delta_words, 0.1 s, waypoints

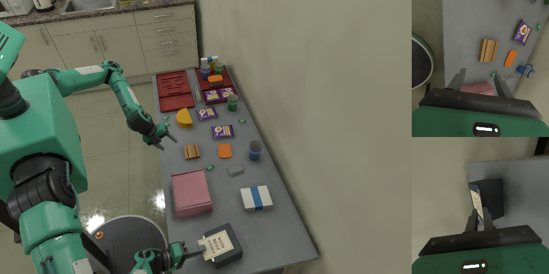R -65 957 333, 86 37 35, -34 93 -14, 13. L -225 905 807, 47 87 12, 86 -49 16, 68. Base. Camera 1045, -4 73 68, 100 5 0

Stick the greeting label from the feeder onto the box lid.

R up 1 tipaway 0 close 13 L right 1 tipaway 0 B500500500
